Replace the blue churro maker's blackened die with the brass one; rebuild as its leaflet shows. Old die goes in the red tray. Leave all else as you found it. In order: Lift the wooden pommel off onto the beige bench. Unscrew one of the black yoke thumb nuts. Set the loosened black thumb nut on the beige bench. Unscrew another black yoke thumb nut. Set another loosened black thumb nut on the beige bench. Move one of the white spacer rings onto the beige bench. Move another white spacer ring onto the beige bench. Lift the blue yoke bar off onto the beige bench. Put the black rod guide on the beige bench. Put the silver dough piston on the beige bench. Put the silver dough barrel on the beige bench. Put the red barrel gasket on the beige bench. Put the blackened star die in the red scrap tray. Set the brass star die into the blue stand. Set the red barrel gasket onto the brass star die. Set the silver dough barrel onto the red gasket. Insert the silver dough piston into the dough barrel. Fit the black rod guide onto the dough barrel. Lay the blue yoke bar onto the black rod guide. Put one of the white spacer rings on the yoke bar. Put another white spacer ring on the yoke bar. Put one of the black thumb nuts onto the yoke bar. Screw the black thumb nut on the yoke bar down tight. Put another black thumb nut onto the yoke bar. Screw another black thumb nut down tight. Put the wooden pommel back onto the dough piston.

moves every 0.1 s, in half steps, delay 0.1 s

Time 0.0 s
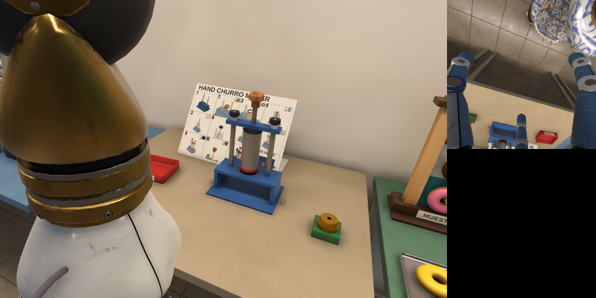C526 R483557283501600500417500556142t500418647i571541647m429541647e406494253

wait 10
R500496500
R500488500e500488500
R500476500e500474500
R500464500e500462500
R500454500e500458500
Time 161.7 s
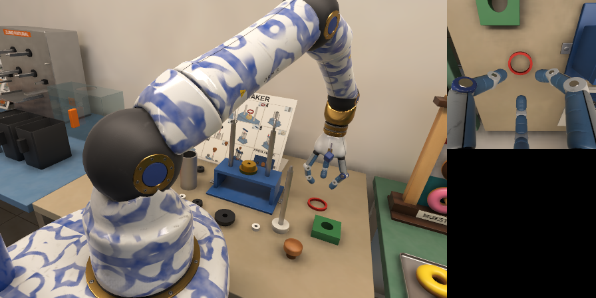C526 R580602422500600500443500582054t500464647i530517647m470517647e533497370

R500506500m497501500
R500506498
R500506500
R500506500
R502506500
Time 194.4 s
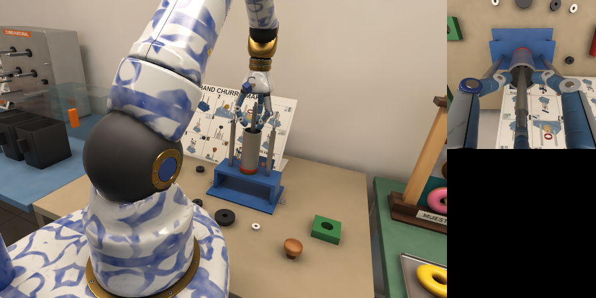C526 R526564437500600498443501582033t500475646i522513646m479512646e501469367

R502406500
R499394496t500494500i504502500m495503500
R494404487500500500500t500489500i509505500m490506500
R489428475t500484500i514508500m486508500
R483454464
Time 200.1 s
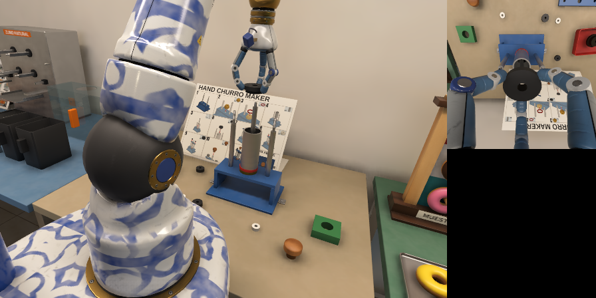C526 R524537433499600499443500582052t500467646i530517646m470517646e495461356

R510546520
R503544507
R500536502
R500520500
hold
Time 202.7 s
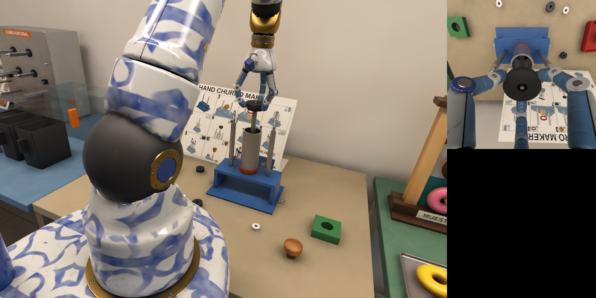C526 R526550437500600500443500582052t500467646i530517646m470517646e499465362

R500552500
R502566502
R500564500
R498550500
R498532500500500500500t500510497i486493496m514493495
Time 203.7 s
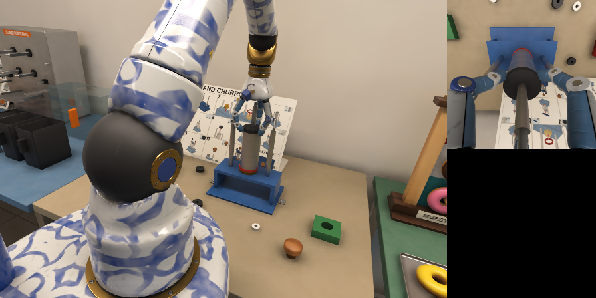C526 R526569437500600500443500582052t500467646i530518646m471518646e503470368

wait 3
R500502500
hold
hold
Rt500507498i489495497m510495497
Rt500502499i496498499m504498499
Rt500499500i501500500m499500500
Rt500499500i501501500m499501500
Rt500498500i501501500m499501500
R500496500t500498500i502501500m498501500
R500476500t500496500i503502500m497502500
R500450500t500497500
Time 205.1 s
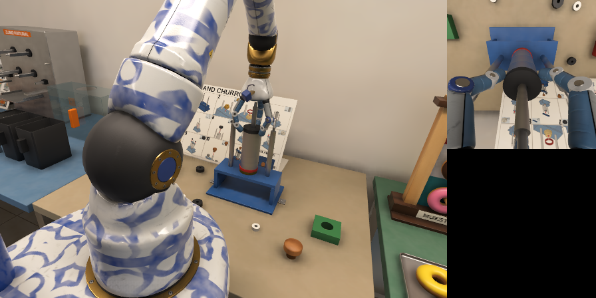C526 R526569437500600500443500582057t500464646i532519646m468519646e502470368

R498416500500504500500t500497500m498501500
R494394499500508500500t500499500i499500500m500499500
R483392495500512500500m500499500
R467406491500518500500
R449440488500524502500i500499500
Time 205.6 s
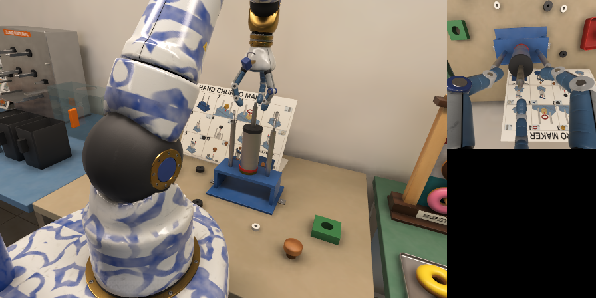C526 R525547437500600501447500585062t500461646i534520646m466519646e498464361

R434476483498528502500
R417516478498532500500
R403550475500536500500
R401572472500534500500
R405584473500532502500
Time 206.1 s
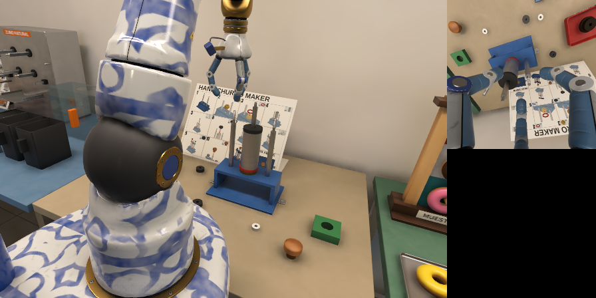C526 R505544432500600500472500596062t500461646i534519646m466519646e488459355

R411592476500530502500
R415596477500530500500
R417600478500528500500
R419602478500526500500
R423604479502526502500
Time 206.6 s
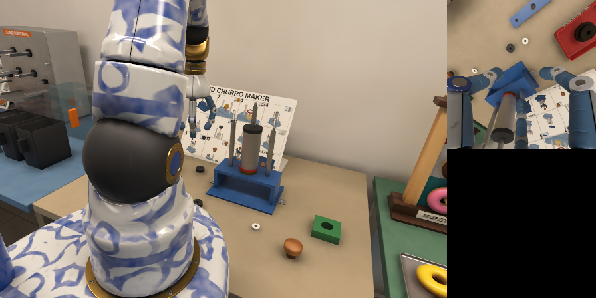C526 R481569426501600500501500600062t500461646i534519646m466519646e482460359

R425604479502528502500
R427604479502528500500
R429602480502526500500
R436592483502526500500
R448578486500524500500
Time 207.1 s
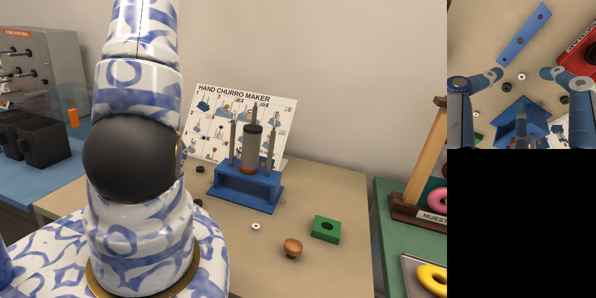C526 R460598420500600500526500597062t500461646i534519646m466519646e472469374

R463558491500520500500
R477538493502518502500
R491518496
hold
R500498500500500500500
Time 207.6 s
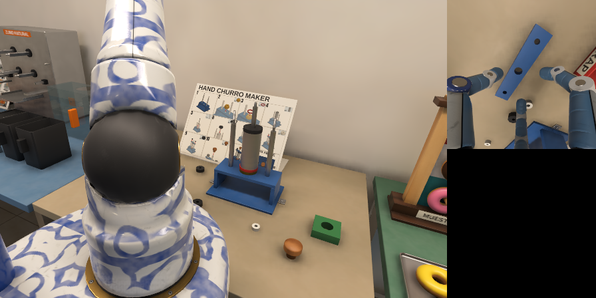C526 R451612418500600500542500591062t500461646i534519646m466519646e463477382

hold
hold
R500522500
R498544502500502500500
R498550502
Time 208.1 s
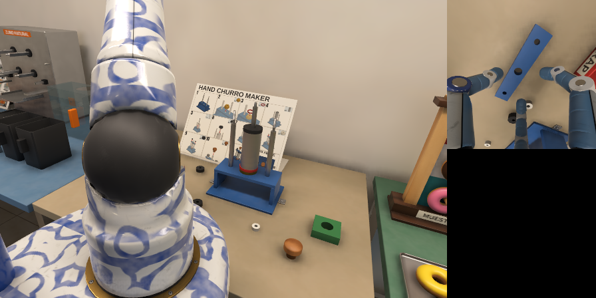C526 R451614417500600500542500591062t500461646i534519646m466519646e463478383

R500540502t500502500i498499500m502499500
R502522500t500504500i496498500m504498500
hold
R500500498t500504500i496498500m504498500
Rt500504500i496498500m504498500
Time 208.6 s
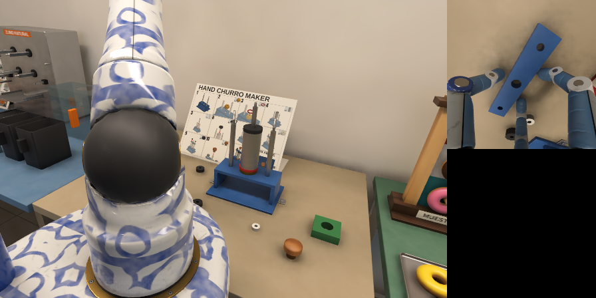C526 R451622418500600500543500590055t500464646i531518646m469518646e461484389

Rt500504500
Rt500504500i496498500m503498500
Rt500504501m503498501
Rt500504500i497498500m503498500
Rt500499500i501500500m504498500
Rm505497500
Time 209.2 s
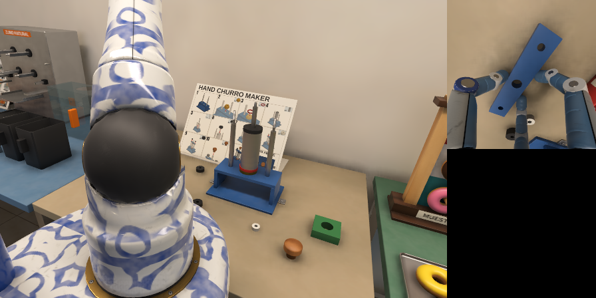C526 R451622418500600500543500590044t500470647i526515646m474515647e461484388

hold
Rm504497500
Rt500504499i496498499m503498498
Rt500507498i493496498m505496497
hold
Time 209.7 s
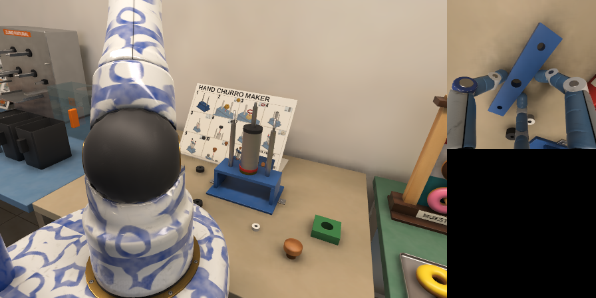C526 R451622418500600500543500590041t500469647i526515646m479514646e461484388

Ri496497499m503496499
Ri499497499m502496499
Ri500497500
R500496500m501495499
R500476500
R502450500
R508416502
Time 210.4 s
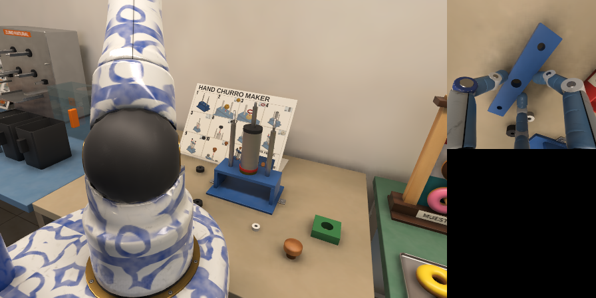C526 R451619418500600500543500590038t500469646i523514646m480513646e461482387

R515390505
R527378507
R540376512
R552380516i500496499m500495499
R562384518
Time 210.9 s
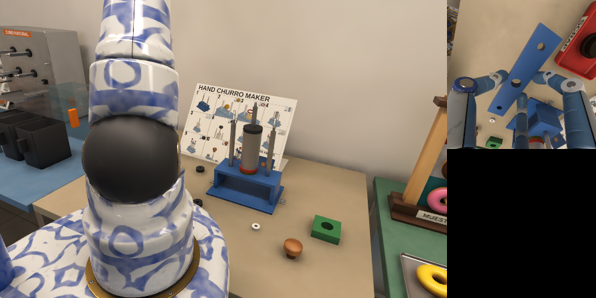C526 R458589420500600501543500590038t500469646i523514646m479513646e469466370

R571390520
R579396524498498500500
R586402527
R592408528
R598412530
